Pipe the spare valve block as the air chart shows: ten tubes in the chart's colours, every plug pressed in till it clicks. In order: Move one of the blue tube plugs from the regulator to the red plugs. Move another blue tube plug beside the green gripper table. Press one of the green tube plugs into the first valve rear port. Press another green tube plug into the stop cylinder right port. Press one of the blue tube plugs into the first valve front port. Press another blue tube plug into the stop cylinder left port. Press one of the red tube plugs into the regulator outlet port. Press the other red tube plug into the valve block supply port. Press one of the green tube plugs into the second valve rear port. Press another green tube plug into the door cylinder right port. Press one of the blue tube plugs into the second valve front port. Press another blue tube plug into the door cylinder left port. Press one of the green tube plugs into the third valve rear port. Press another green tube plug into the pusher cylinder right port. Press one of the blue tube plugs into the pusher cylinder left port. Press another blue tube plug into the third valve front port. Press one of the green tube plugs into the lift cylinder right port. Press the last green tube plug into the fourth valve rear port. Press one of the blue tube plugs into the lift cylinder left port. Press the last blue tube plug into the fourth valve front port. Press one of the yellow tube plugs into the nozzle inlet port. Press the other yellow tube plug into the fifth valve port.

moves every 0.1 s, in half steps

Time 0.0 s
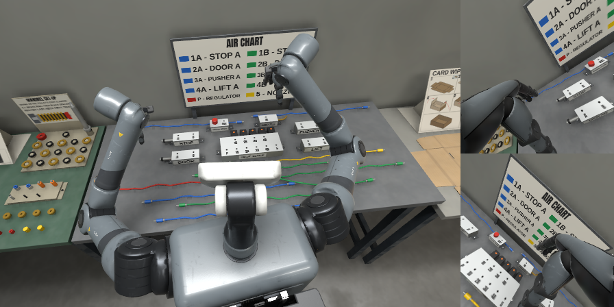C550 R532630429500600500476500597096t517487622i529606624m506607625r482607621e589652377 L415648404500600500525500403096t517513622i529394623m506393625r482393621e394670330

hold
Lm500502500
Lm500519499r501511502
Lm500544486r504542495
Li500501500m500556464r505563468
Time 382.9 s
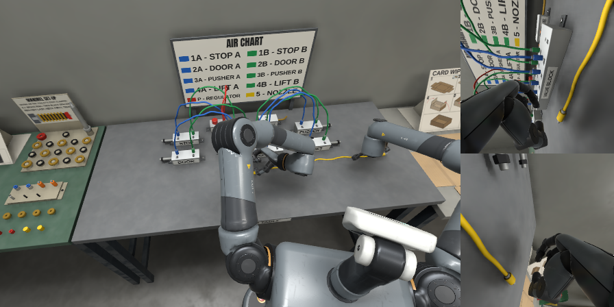C550 R659697426576564507506482598009t517528608i526564609m506544575r487541566e650622330 L516698399425565493525518405014t518476608i526435609m506456575r487459567e498609354

R500500498 Lt500497499i500502499
R501508490500498500500 L502508498500496500500t500491497i499509496m500500498r500500498
R501518482 L502518496500490500500t500498500i500501500m500500499r500501500
R502532476498498500500 L502532496500486500500t500496499i500503499m500500499r500500499
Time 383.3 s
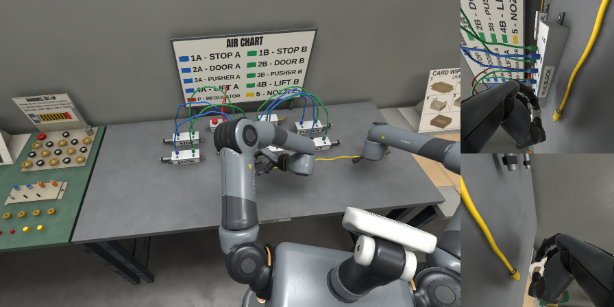C550 R659700424576564508505482598009t517528608i526564609m506544575r487541566e651622329 L516700398425565489529518406006t518470606i525439608m506456574r487460566e500610355

R502544474 L502544496500484500500t500502501i501495502m500500501r500500501e528530522
R501546482 L502546498500488500500
R501540492 L502540500
R500528498 L498528498
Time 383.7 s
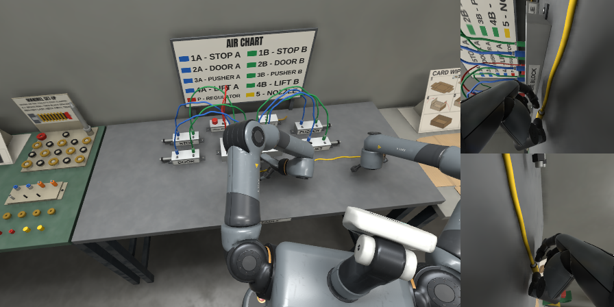C550 R659709420576564508504483598009t517528608i526564609m506544575r487541566e652625330 L517709398426565484535517408009t518471607i526436609m506456575r487459567e505616359

R500514500 L498516498
R500506500 L500508500
hold
R500504500 Lt500501501
hold
Rt500501500i500499501 Lt500499501i500501501
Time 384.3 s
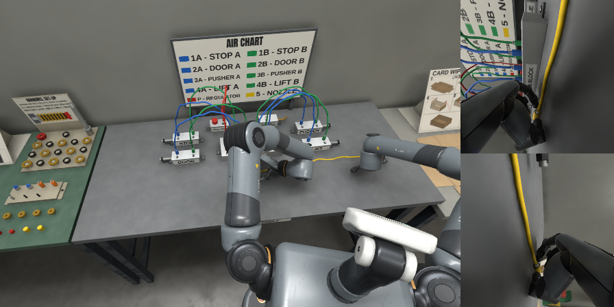C550 R659710420576564508504482598010t517528608i526565609m506544575r487541566e652626331 L517710398426565484536518408009t517472607i526435608m506456575r487459567e505618360

Rt500505500i500496501 L500504500t500496500i500504500
Ri500495500
Ri500495500 Li500505500
Ri500494500 Lt500498500i500505500
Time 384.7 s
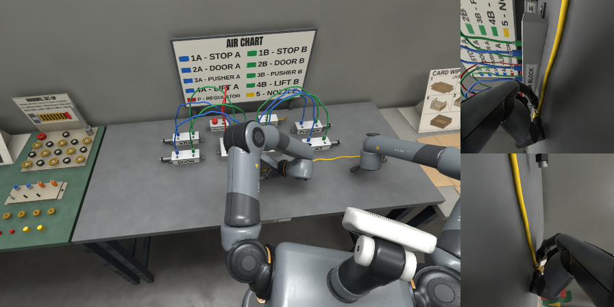C550 R659710421576564508504482598003t517533608i525561609m506544575r487541566e652626331 L517710398426565484536518408004t517468607i525438609m506456575r487459567e505618360

hold
Rt500497500i500499500 Lt500504500i500505500
Rt501505497i500494496m500500499r500500499
Rt502515492i499486491m500500497r500500497 Lt500499499i500502499
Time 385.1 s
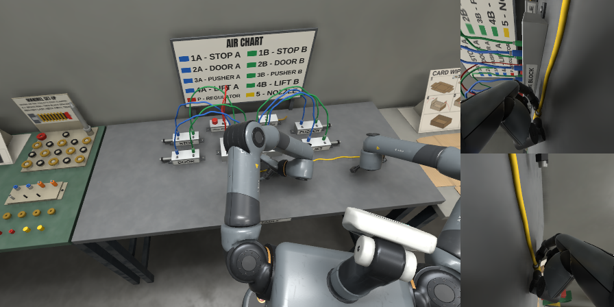C550 R659710421576564508504482598002t517533607i525558608m506544574r487541566e652626331 L517710398426565484536518408005t517471607i525442608m506456575r487459567e505618360

Rt504522488i499480486 Lt501488495i499509495m500500498r500500498
Rm500500497r500500497 Lt503479490i499516489m500500497r500500497
Rt504521489i498479486m500500497r500500497 Lt504478489i499518488
Rt505521489m500500497 L500504500500500500500m500500497r500500497
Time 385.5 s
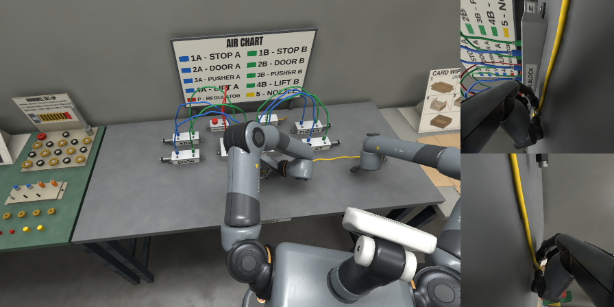C550 R659710421576564508504482598000t515534606i525558609m506544570r487541562e652626331 L517710398426566484536518408000t515466606i525442608m506456572r487459564e505618360

R500502498498500502500m500500497r500500497 L502500500500500498500t505479489i498520487m500500497r500500497
R498500498498500506500t507521488m500500497r500500497 L502498500500500494500m500500497
R496492498497498516500 L504490500501502486500m500500497r500500497
R494484498498498524500i498479484m500500497r500501497 L506482500504502476500
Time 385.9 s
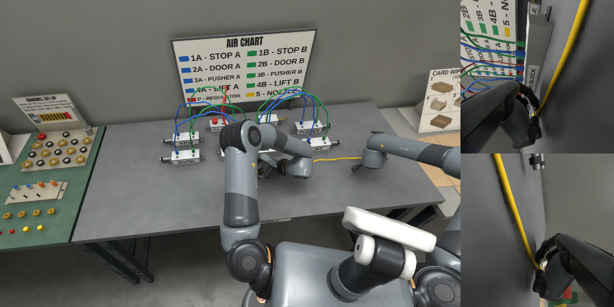C550 R658709420571570507505485599000t513535606i525557609m506544567r487541559e653625329 L517709398431571485536516408000t513464606i525443609m506456568r487459560e503616359

R494476498498498534500t508518490i498481485m500500497 L508474501509502465500t508483491i499518487m500500497r500500497
R492472497495496546500t508515492i499483487 L506472500509502455500t507487494i499514490m500500497r500499497
R492470499494496554500t508513493i499484489m500501498r500501499 L506470500510502449500t507492496i499511492m500500497
R490466499494496558500t508516492i499482487 L510468501510504445500t507489495i499513491m500500497r500499498
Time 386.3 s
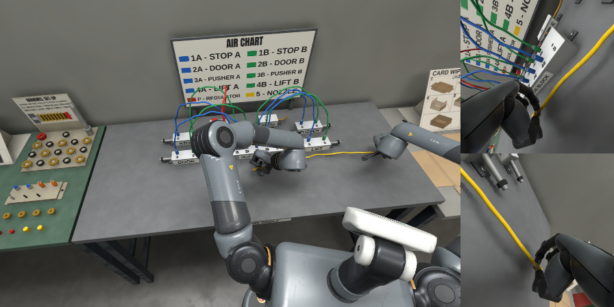C550 R655704420543590505507491599000t514535607i525557609m506545564r487542557e661624320 L520704399459591492539510409000t515465607i525442609m506456565r487458557e486611352

R486462497496498558500t508518490i499480485r500501499 L514462501512502445500t507486493i499515489m500499498r500499499
R478454492496500558500t507520488i498479483 L516454503512502445500t506483491i499517487r500499499
R467452482498504558500 L520446503510504445500t506481490i499518486
R458450469500510556500 L518444503508504446500t506479488i498520484
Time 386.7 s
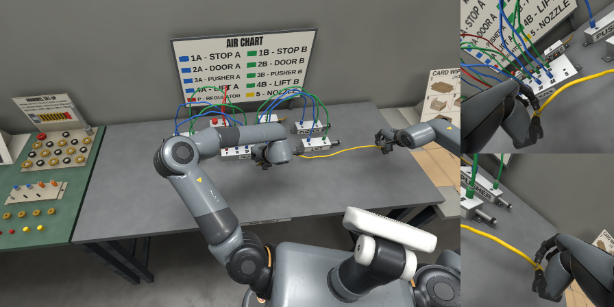C550 R648695417503600503512497599000t514535606i525557609m506545564r486543556e669628310 L525694400499600501539501408000t515465607i525443609m506455563r486457556e464612340

R445458450502520554500 L514444503508506448500t506482490i499518486
R435464433504528550500 L510446501507510452500t506486493i499515489r500499500
R426468420507532547500 L506444500507512456500
R420470412507536543500e516494421 L504444500505512458500t506489495i499513491
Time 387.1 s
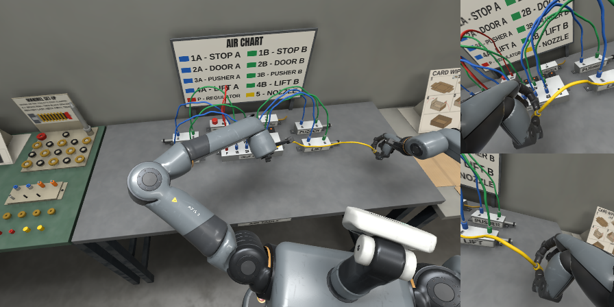C550 R633687402469594511533500595000t514535606i525557609m506545564r486543556e675628296 L529681400533594505531494405000t515465607i525443609m506455563r486457556e447620328

R418472410505538538500 L504444502505512462500t506486493i499515489
R418472410504538534500 L504444502502512466500t506488495i499513491
R428476421504536528500 L502452502502510470500t505491496i499511492
R439480433502530522500 L502460502502508476500t505488495i499513491
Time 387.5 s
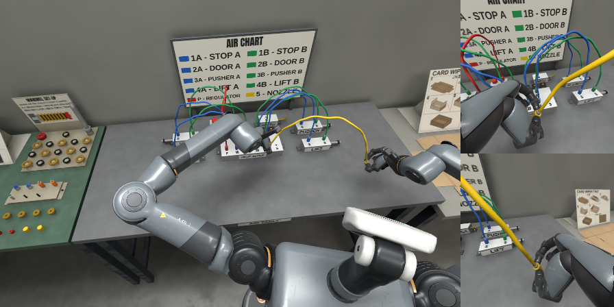C550 R618682387453585524554506584000t514535606i525557609m506545564r486543556e677629281 L530671400553585504523490403000t516466607i525443609m506455563r486457556e440628319

R457486455501520514500t509520489i499478482 L502472500499506484500t505491496i499510493
R476494474499510508500 L502484500499504492500
R489498487500506504500t509519489i499479483
R494498494t508515492i499482486m500500499 L502496502500502498500
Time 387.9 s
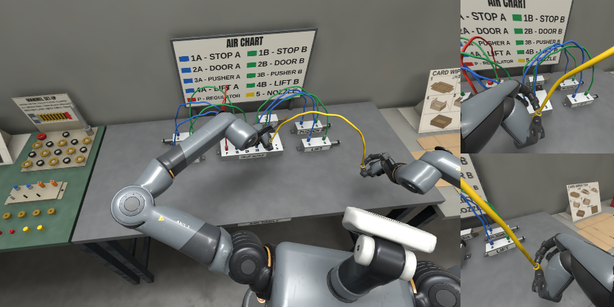C550 R611679380450581530562510578000t515535607i525557609m506545564r486543556e677630278 L530666400559581502518489402001t518466608i525443608m506455563r486457556e439630317

Rt508511495i499486490m500501498r500501499 L500498500
Rt507508497i499488492m500500499
hold
Ri499489492r500500501
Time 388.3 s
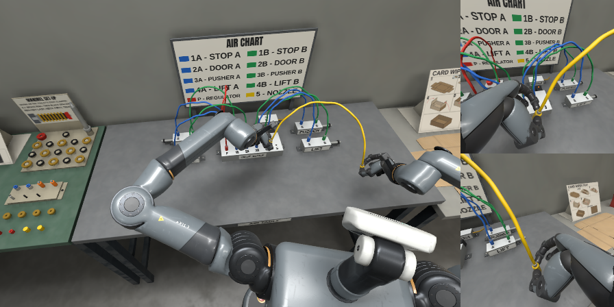C550 R610679379450581530562510578002t519533608i525557609m506545562r486544555e677629279 L530666400560580502518489402001t518467608i525443608m506455563r486457556e438630317

hold
hold
L500498500
R500494498e500492498 L500492500e500490498
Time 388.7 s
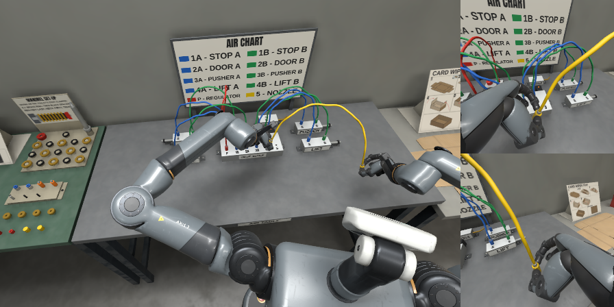C550 R611679379450581529562510578002t519533608i525557609m506545562r486544556e677629279 L530666400560580501518488402001t518467608i525443608m506455563r486457556e438630317

R500482498e500480498 L500482500e500478498
R500468500e500468500 L500468498e500466500
R500458500e500460500 L500458498e500460500
R500448500e500456498 L500450500e500456500
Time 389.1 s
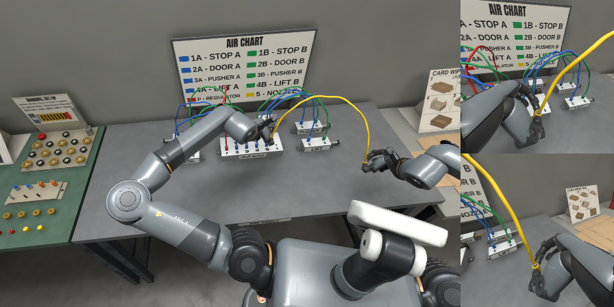C550 R611672379450581530562510578002t519533608i525557609m506545562r486544556e677623278 L530658400560580501518488402001t518467608i525443608m506455563r486457556e439623317

R500446500e500456498 L500448500e500456500
R500454500e500456498 L500452500e500456500
R500458500500500502500t501510495m500500501e500458500 L500458500e500458500
R500460500e500458500 L500458500e500458500
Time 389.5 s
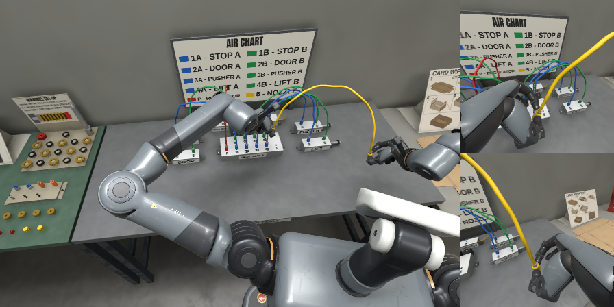C550 R611661379449581530562511578002t519533608i525557609m506545563r486544556e677614278 L530648400560580501518488402001t518467608i525443608m506455563r486457556e439614317

R500458500e500458500 L500458500e500458500
R500458498e500458500 L500458500e500458500
R500456498e500456500 L500456500e500456500
R500454500e500454502 L500456498e500456500
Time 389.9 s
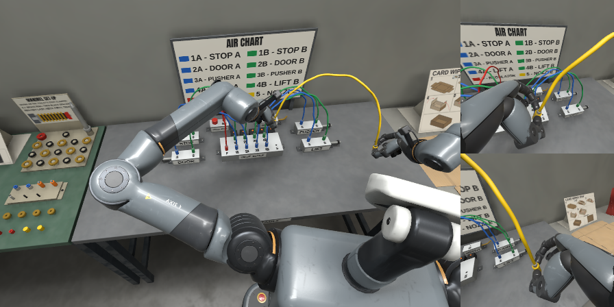C550 R611652379449581530562511578002t518533608i525557608m506545563r486544556e677605278 L530639400560580501518488402001t518467608i525443608m506455563r486457556e439604317

R500456500e500454502 L500456498t502491496e500456498
R500458500e500456502 L500458500e500456500
R498456500e500456502 L500456500e500456500
R500460500e500456502 L500460500e500456500
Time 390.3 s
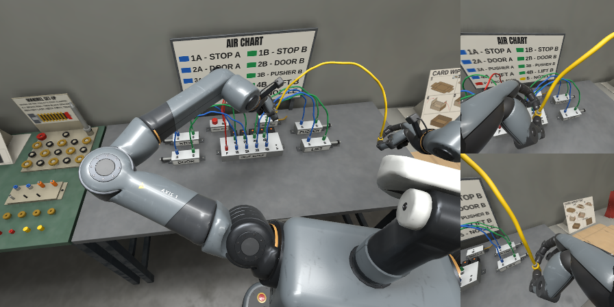C550 R610642379449581529562511578002t518533608i525557608m506545563r486544556e677595278 L530629400560580501518488402001t518467607i525443608m506455563r486457556e439595317

R500470500e500458502 L500468500e500458500
R500484498e500474502 L500484500e500474500
L500494500
R500498500
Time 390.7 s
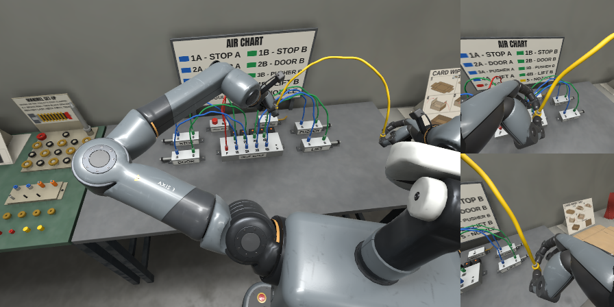C550 R610640379449581529562511578002t518533608i525557608m506545563r486544556e677589278 L530626400560580501518489402001t518467607i525443608m506455563r486457556e439589317

hold
hold
hold
hold
